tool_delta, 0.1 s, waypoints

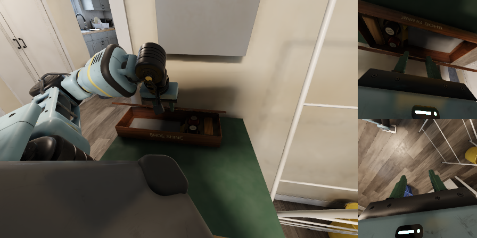R 366 297 -206, 0 100 0, 64 -1 77, 58. L -52 278 449, 7 88 47, -99 0 15, 44. Base. Head 61 36. Camera 447, 0 59 80, 100 0 0

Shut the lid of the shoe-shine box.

R500500500500499500500 L523500514500509499496 B499500500 E500500
